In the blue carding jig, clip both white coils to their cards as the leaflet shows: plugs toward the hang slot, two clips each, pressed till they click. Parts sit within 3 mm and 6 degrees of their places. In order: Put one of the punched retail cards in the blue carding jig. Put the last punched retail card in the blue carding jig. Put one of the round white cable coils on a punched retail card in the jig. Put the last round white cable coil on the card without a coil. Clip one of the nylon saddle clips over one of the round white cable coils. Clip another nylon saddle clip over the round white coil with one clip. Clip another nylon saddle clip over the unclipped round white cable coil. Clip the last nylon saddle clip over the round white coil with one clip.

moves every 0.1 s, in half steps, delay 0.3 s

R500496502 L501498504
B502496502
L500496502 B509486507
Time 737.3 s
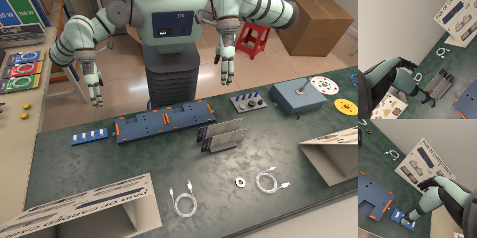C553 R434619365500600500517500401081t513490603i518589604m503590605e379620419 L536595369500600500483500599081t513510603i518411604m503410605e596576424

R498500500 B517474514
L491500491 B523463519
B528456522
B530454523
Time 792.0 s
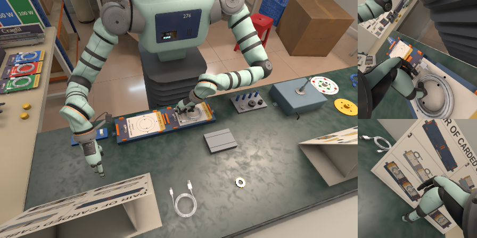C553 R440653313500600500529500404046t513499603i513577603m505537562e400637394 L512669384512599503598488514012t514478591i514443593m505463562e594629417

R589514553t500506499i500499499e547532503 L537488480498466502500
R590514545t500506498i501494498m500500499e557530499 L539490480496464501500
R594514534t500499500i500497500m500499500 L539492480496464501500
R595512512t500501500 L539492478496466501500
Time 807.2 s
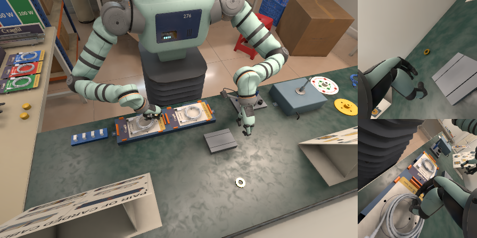C553 R476668372487599498597513521002t514527591i516546591m506538553e397638398 L567654352500600500471500596012t514478591i514443592m505463562e611622428

R500516502
R500512502
hold
hold
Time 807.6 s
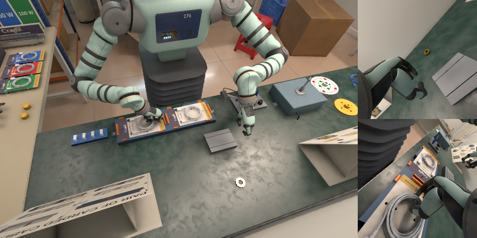C553 R476671372487599499598513515002t514527591i516546591m506538553e398640401 L567653352500600500471500596012t514478591i514443592m505463562e611622428

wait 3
Rt501504498i500497499
Rt500501500i500499500
R500500502t500499500i500501500
Rt500499500i500502500
Rt500498499i500503500
Rt500497499i500503500
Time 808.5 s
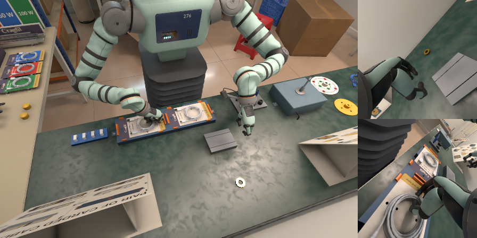C553 R476673372486599499598514515003t514526591i516546591m506538553e398641402 L567653352500600500471500596012t514478591i514443592m505463562e611622428

Rt500493501i499511501m500499503
Rt500495500i498512501m500499506
Rt500499500i498512501m500499506
R500498502t500502500i498510502m500500505
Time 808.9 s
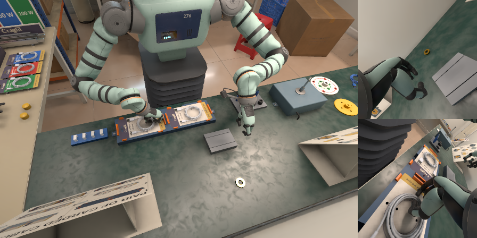C553 R476673372486599499598514515007t514523590i516549590m506538553e398641402 L567653352500600500471500596012t514478591i514443592m505463562e611622428

Ri498510502m500500504 L500498502
Ri498510503
Rt500501500
hold
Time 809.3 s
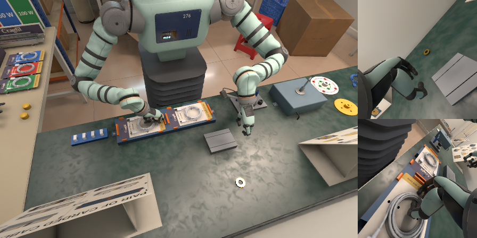C553 R475673372487599499598513515012t514521591i515555589m506536560e398641402 L566653352500600500471500596012t514478591i514443592m505463562e611622428

Ri497511504
R506492501e497488492 L502492502
R506480501e484452476 L502480502e494488503
R504466501498500500500i498509503e477420467 L503464504e489476508
R500452502i500497500e477406469 L501452504e487466508
R498444502i501492498e481404470 L499442504e487460506
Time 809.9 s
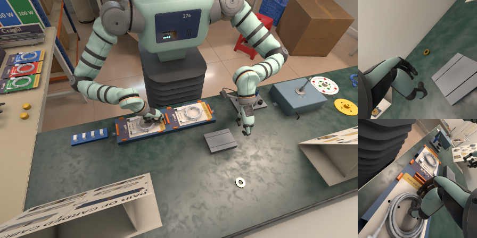C553 R475673372487599499598513515013t514522591i514558591m506536562e398640402 L566653352500600500471500596012t514478591i514443592m505463562e611621428

R498448502i501492498e488416477 L498446502e489460506
R500456500e494432489 L498458502e489464506
R500462500e497440492 L500464502e489466508
R500460502e497440492 L502462500e489466508
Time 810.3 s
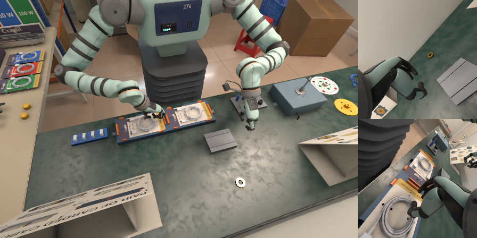C553 R476663372487599497598514515014t514522591i513562593m506536562e393620394 L567643352500600500471500596012t514478591i514443592m505463562e609614430

R500460502e499440492 L500462502e489466506
R500460502e499438492 L498462502e489466506
R500462502e501438492 L500464502e487470508
R500474502502500500500e501444494 L500474502e485474510
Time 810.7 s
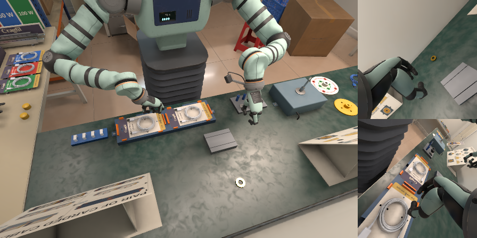C553 R476655372487599498598514515012t514522591i514557592m506536562e392605392 L567635352500600500471500596012t514478591i514443592m505463562e606606431

Re503464493 Le487492508
hold
R500498502
hold
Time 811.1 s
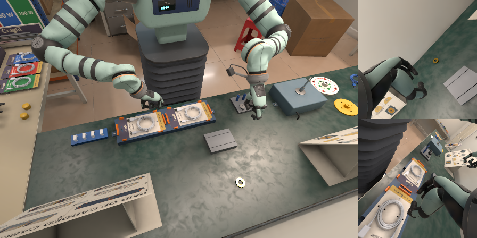C553 R476647372487599498598513515012t514522591i514557592m506536562e392592391 L566627352500600500471500596012t514478591i514443592m505463562e603599433

hold
hold
Rt500498502i499502503
Rt500490510i498511511
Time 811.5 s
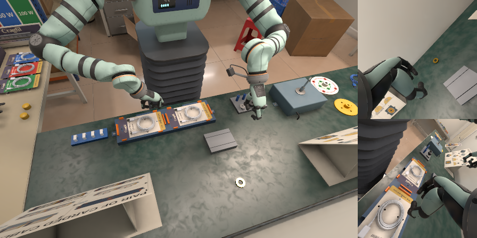C553 R476647371487599499598513515012t514522591i514557592m506536562e392590390 L566627351500600500471500596012t514478591i514443592m505463562e603599433

Rt501478513i498523512
Rt501472510i500527507
Rt499477503i501517502
Rt498488499i501508499
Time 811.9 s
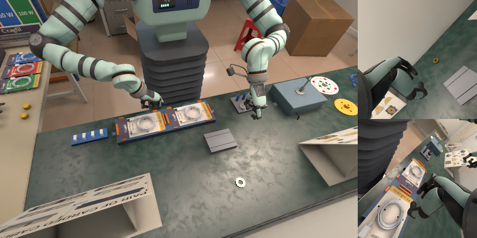C553 R476647372487599499598513515017t514519594i513562597m506536562e392590390 L566627352500600500471500596012t514478591i514443592m505463562e603599433

hold
hold
R490498500500506500500t499502501i500498501 L511502506
R479502497498514498500t500508501i500493501 L524512509
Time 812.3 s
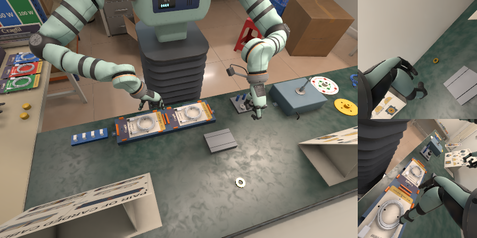C553 R476647371487599499598513516059t513491604i513588604m506536562e392590390 L566627351500600500471500596012t514478591i514443592m505463562e603599433

R469506495498524498500t500512501i500489501 L541524514
R458508492498530498500i500488500 L558534522
R452510493497532496500t500509500i500488500 L571544526
R452510493497534496500i500494500 L577548527
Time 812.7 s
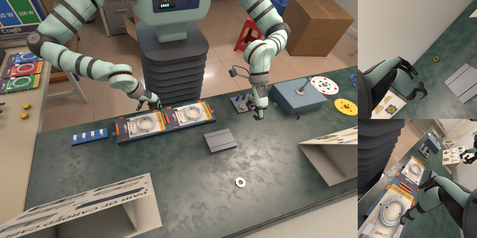C553 R473648371487599499599513508053t513494604i513583605m506536562e389590392 L570630352500600500471500596012t514478591i514443592m505463562e604600435

R454510491498534498500t500503498i500495500 L579550526
R454510489498534498500t500497499 L579550526
R452510489498534498500t500503500i500492500m500500499 L574546523
R452512491498534498500t500502500i500499500m499500500 L566540520
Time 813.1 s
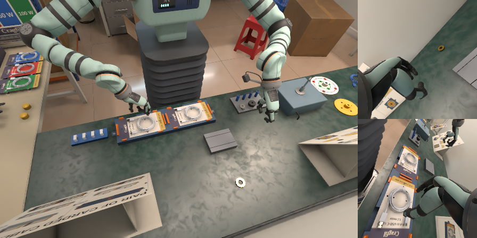C553 R463650369490599501598510482036t513505605i513571605m506536562e381587400 L586640358500600500471500596012t514478591i514443592m505463562e610600446

R452512491497534496500t500504500i500498500 L547528517
R452510489495534497500t500503500i500503500m500500501 L526514512
R452510491496534499500 L511504506
R452510491498534498500
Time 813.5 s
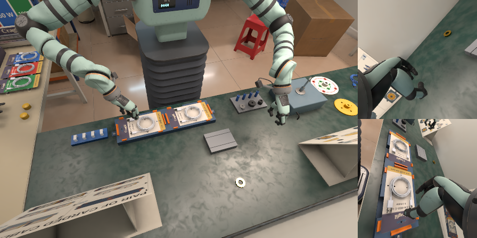C553 R452653366492600502590508457032t513507604i513566605m505536562e375584408 L601650362500600500471500596012t514478591i514443592m505463562e614600456

R452510491498534498500
R452510491498534498500
R454512491498532498500 L500498502
R454512491498532498500
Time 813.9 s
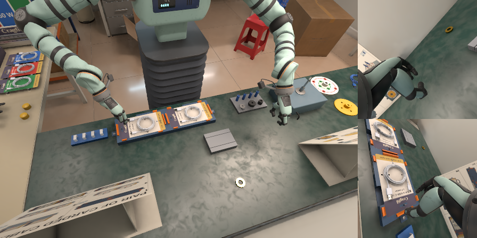C553 R441656363495600502576505435031t513509604i513568605m505536563e371583416 L604652363500600500471500596012t514478591i514443592m505463562e615600457

R454514491496534499500
R454516491496534499500
R456518492498534498500
R461520494498532498500
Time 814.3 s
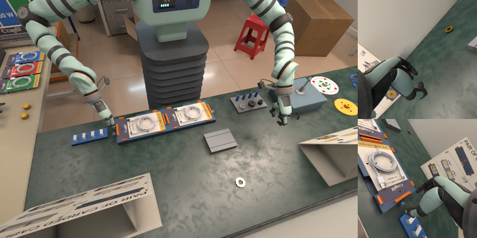C553 R431659361497600502557503418031t513509604i513569605m505536563e369584423 L604652363500600500471500596012t514478591i514443592m505463562e615600457

R469516495498526498500
R479510497498518498500
R490504500
hold
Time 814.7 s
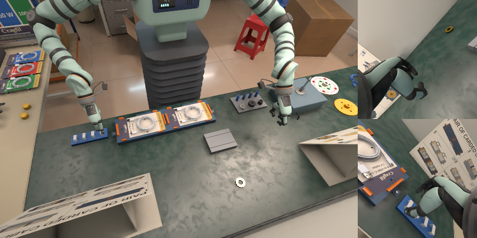C553 R422664359500600501534501406031t513509604i513569605m505536563e370590432 L604652363500600500471500596012t514478591i514443592m505463562e615600457

L500496502
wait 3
R500498502
L502498502
hold
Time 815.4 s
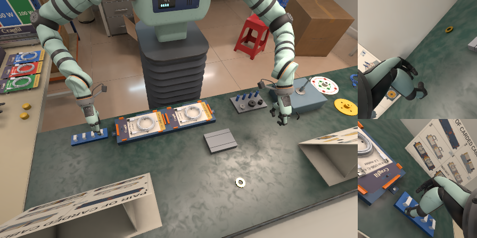C553 R420665358500600500529500404031t513509604i513569605m505536563e371593434 L604652363500600500471500596012t514478591i514443592m505463562e615600457

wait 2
R500502502500502500500t500506500i500494500
R500510502t500511500i500489500
R500516502t500512500i500488500
R500520502t499511500i500489500
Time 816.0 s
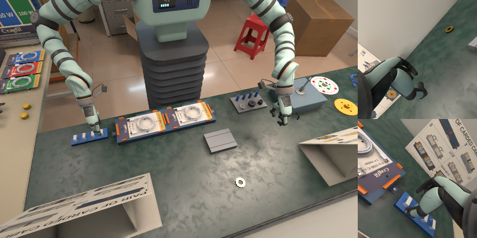C553 R420665358500600500529500404031t513509604i513569605m505536563e371593434 L604652363500600500471500596012t514478591i514443592m505463562e615600457

R500518502t500509500i500495500
R500512502t500503500i500496500
Ri501495499
Rt501509497i502487496m500500498
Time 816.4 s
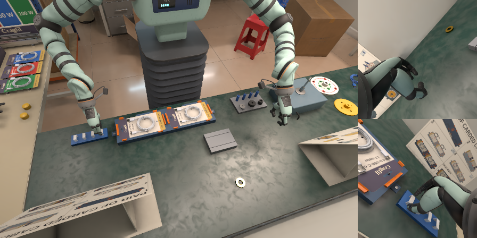C553 R420670358500600500528500404012t513521605i513556605m505536563e372596434 L604652363500600500471500596012t514478591i514443592m505463562e615600457

Rt502517494i503482493m500500497
Rt502518493i503482493
Rt502519493i503481493m500500497
hold
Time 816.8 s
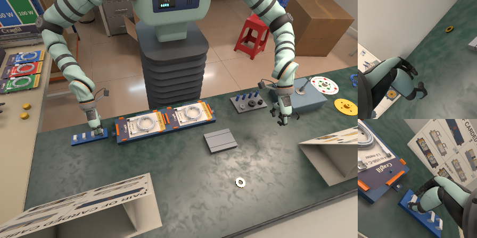C553 R420671358500600500528500404010t513522605i513554605m505536562e373597434 L604652363500600500471500596012t514478591i514443592m505463562e615600457

Rt502518494m500500497
hold
hold
R500486502t501518494m500500497
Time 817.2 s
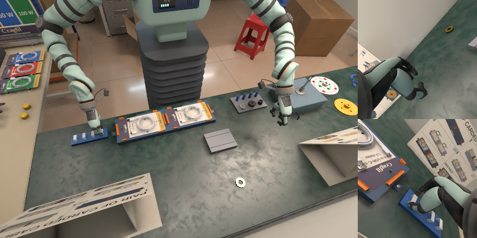C553 R420671358500600500528500404009t513524604i513554605m506537559e373597435 L604652363500600500471500596012t514478591i514443592m505463562e615600457

R503472504
R513454506
R531442507
R560456511m500501499
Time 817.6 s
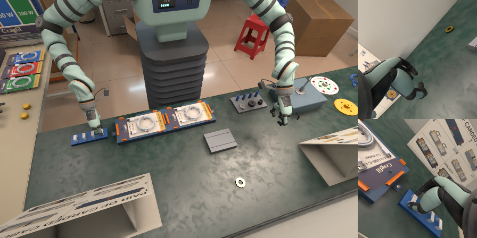C553 R420670358500600500528500404009t513524604i513554605m506537556e373596434 L604652363500600500471500596012t514478591i514443592m505463562e615600457

R588476517
R598488519
R600494519
R600496519
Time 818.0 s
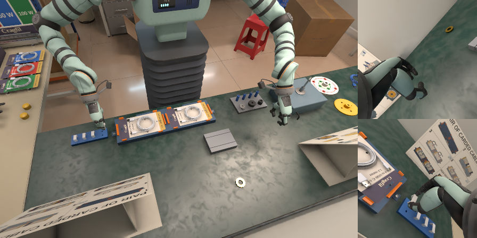C553 R427661360500600500528500404009t513524604i513554605m506537554e373596434 L604652363500600500471500596012t514478591i514443592m505463562e615600457

R598496521
R598496521500500500500
R600496521
R598498519
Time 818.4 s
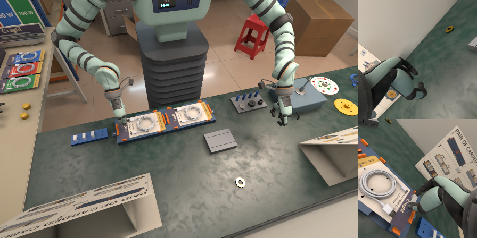C553 R450660364500600500528500404009t513524604i513554605m506538553e384611432 L604652363500600500471500596012t514478591i514443592m505463562e615600457

R598498519
R598498519e587538487
R598496519e587530487
R596496520e588524493
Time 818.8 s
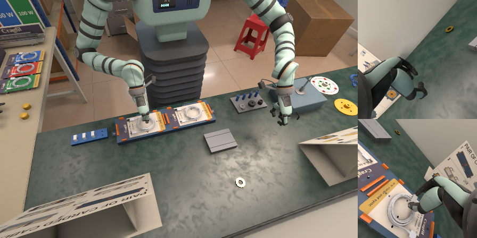C553 R469660367500600500528500404009t513524604i513554605m506538553e402624429 L604652363500600500471500596012t514478591i514443592m505463562e615600457

R596498522e590518492
R598500521e580508480
R596500520e574500468
R586506517e567496476
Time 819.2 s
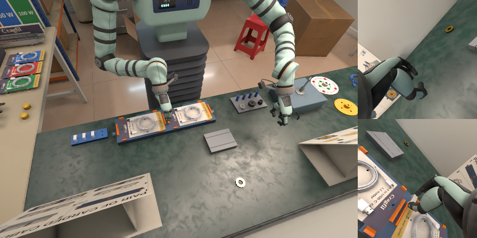C553 R494660372499600500528500404009t513524604i513554605m506538553e423632427 L604652363500600500471500596012t514478591i514443592m505463562e615600457

R571510515
R550510511
R529508508
R511502504
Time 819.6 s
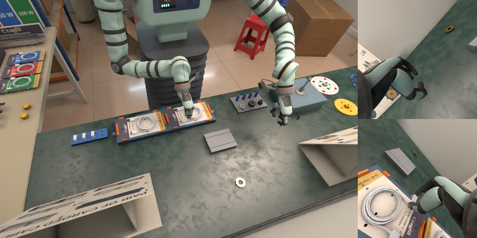C553 R516661376499600500528500404009t513524604i513554605m506538553e440632423 L604652363500600500471500596012t514478591i514443592m505463562e615600457

R500498502
hold
hold
hold
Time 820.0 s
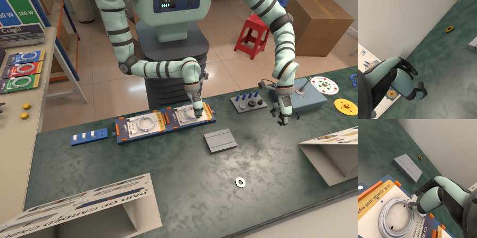C553 R524663378499600500528500404009t513524604i513554605m506538553e447632422 L604652363500600500471500596012t514478591i514443592m505463562e615600457

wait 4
R496498501
hold
hold
hold
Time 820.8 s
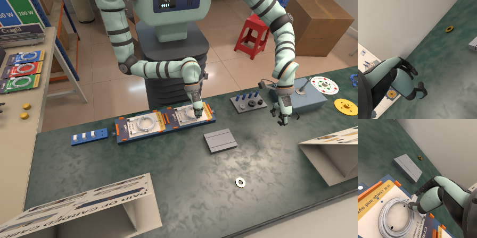C553 R524663378500600500528500404009t513524604i513554605m506538553e447632422 L604652363500600500471500596012t514478591i514443592m505463562e615600457

R496504501
R496512501
R498514502
R498512502
R498512500
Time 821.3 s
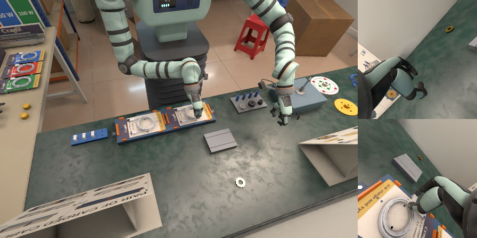C553 R523664377500600500528500404009t513524604i513554605m506538553e446632422 L604652363500600500471500596012t514478591i514443592m505463562e615600457

R498512500
R498510500
R498510500
R496512503
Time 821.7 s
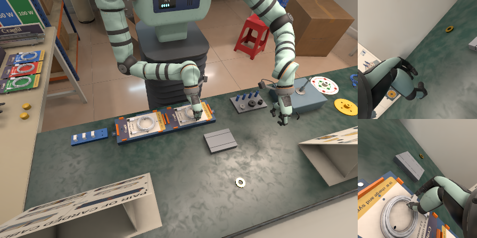C553 R524667378500600500528500404009t513524604i513554605m506538553e446632422 L604652363500600500471500596012t514478591i514443592m505463562e615600457

R496516503
Re495498491
R496510501
R496504501
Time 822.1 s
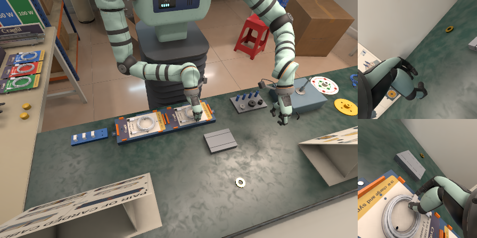C553 R524669378500600500528500404009t512524604i513554605m506538553e445632422 L604652363500600500471500596012t514478591i514443592m505463562e615600457

R496496501
R496492501
R498490500
R498490502
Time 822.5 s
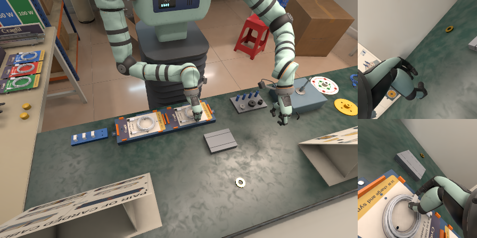C553 R524669378500600500528500404009t512524604i513553605m506538553e445632421 L604652363500600500471500596012t514478591i514443592m505463562e615600457

hold
hold
hold
hold
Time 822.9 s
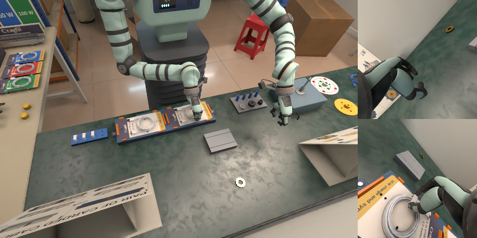C553 R524668377500600500528500404010t512523604i513553605m506538553e445632421 L604652363500600500471500596012t514478591i514443592m505463562e615600457

R498502500t501510498i502490497
R498506500t499500500i500499500
Rt500499500i500501500
Rt500499500i500502500
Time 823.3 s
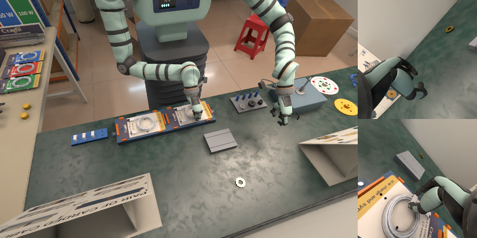C553 R524668378500600500528500404010t512523604i513553605m506538553e445632421 L604652363500600500471500596012t514478591i514443592m505463562e615600457

Rt500499500i500502500
Rt500498500i500503500
Rt501495500i500505500m500499503
Ri500505500m500500505
Rt501500500i500501500m500500505
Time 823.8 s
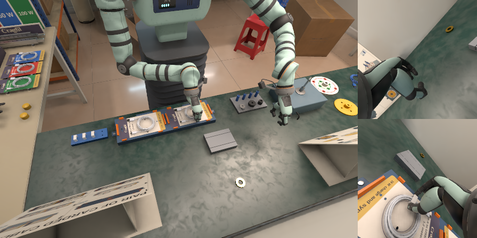C553 R524669378500600500528500404014t512521604i513556605m506538553e445632421 L604652363500600500471500596012t514478591i514443592m505463562e615600457

R498490502t500496500i500505500m500500505
R496478503t500493500i500508500m500499504
R490462500
R477446497
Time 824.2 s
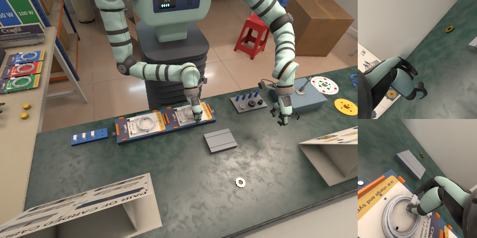C553 R524669377500600500528500404019t513517604i513560605m506537558e445632421 L604652363500600500471500596012t514478591i514443592m505463562e615600457

R450454493m500500501e468504505
R421478486e432500494
R404494482e411496489
R398500481e406490494
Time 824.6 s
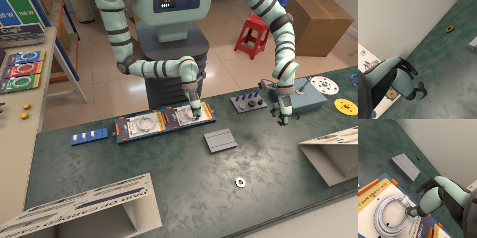C553 R521661377500600500528500404029t513511604i513568605m506536562e445632423 L604652363500600500471500596012t514478591i514443592m505463562e615600457

R398502481e407484502
R400500483e408478504
R402500483e408470504
R402500483e410464506
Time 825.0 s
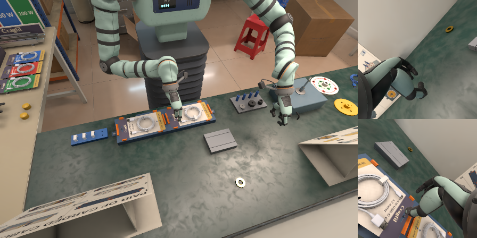C553 R499659373500600500528500404030t513510604i513568605m506536562e427631422 L604652363500600500471500596012t514478591i514443592m505463562e615600457

R402500483e410456506
R400500481
R400500481
R402500483
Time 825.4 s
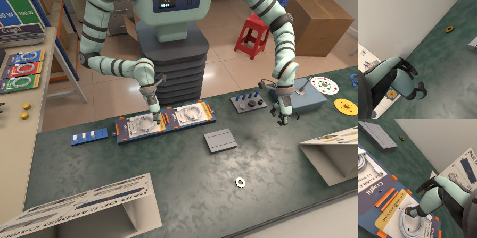C553 R480659369500600500528500404030t513510604i513568605m506536562e406625423 L604652363500600500471500596012t514478591i514443592m505463562e615600457

R402500483
R402500483
R402500483e441424509
R402500483
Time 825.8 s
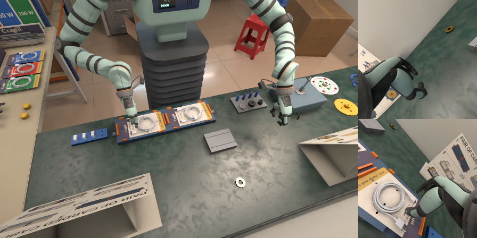C553 R455660364500600500528500404030t513510604i513568605m506536562e387612425 L604652363500600500471500596012t514478591i514443592m505463562e615600457

R402500483
R402502483
R410508483
R421518486498500500500
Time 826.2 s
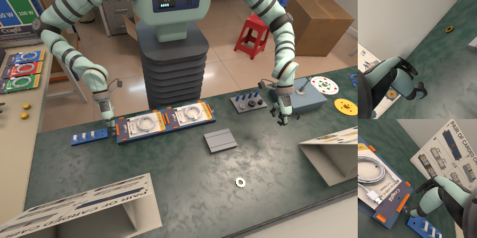C553 R433660360500600500528500404030t513510604i513568605m506536562e374596428 L604652363500600500471500596012t514478591i514443592m505463562e615600457

R440520491
R463516496
R482508499
hold
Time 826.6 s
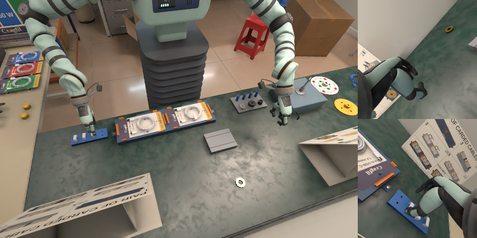C553 R414664356500600500528500404030t513510604i513568605m506536562e368583429 L604652363500600500471500596012t514478591i514443592m505463562e615600457

R500498502
hold
hold
hold
hold
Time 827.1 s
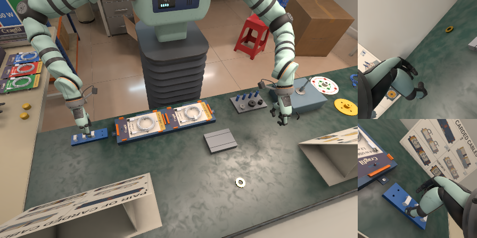C553 R411666355500600500528500404030t513510604i513568605m506536562e368582429 L604652363500600500471500596012t514478591i514443592m505463562e615600457

R504496501
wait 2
R501498504t500501500i500499500
R501504504t500507500i500494500
R502512502500498500500t500512500i500488500
R502516502t500512500i500488500
